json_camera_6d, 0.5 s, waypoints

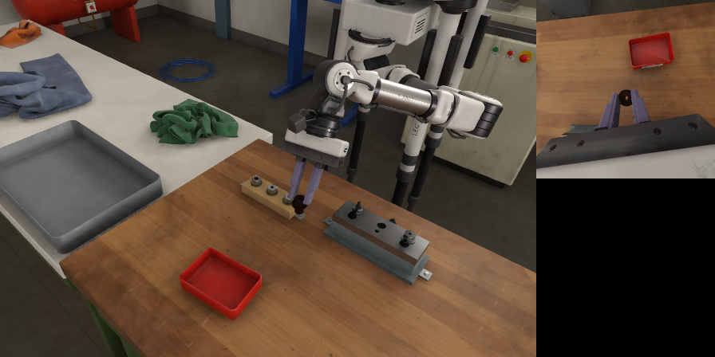R 63 32 747, -26 94 20, -87 -32 37, 21. Base. Camera 679, 2 -78 -63
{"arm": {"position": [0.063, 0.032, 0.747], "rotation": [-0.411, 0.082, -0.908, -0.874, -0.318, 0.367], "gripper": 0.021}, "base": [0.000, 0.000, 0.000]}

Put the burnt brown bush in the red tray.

{"arm": {"position": [-0.053, 0.075, 0.749], "rotation": [-0.439, 0.070, -0.896, -0.853, -0.344, 0.392], "gripper": 0.000}, "base": [0.000, 0.000, 0.000]}
